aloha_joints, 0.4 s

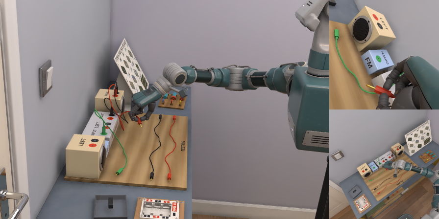R joints 61 51 -58 101 61 -55 3, 624 -140 114, 25 -1 -97, 74 65 18, 0, tips 18 38 105, 18 60 107, 6 45 63, -10 43 56, -22 41 51. Torso joints 652. Base. Camera 379 1306 776, 10 -92 -38, -99 -13 6
[1.061, 0.887, -1.013, 1.771, 1.071, -0.952, 0.046, 0.00, 0.018, 0.038, 0.105, 0.018, 0.060, 0.107, 0.006, 0.045, 0.063, -0.010, 0.043, 0.056, -0.022, 0.041, 0.051, 0.652, 0.000, 0.000, 0.000]

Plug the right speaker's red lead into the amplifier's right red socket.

[1.071, 0.969, -1.022, 1.711, 1.102, -0.828, -0.332, 0.00, 0.018, 0.041, 0.104, 0.019, 0.057, 0.106, 0.007, 0.045, 0.063, -0.010, 0.043, 0.056, -0.021, 0.041, 0.051, 0.652, 0.000, 0.000, 0.000]
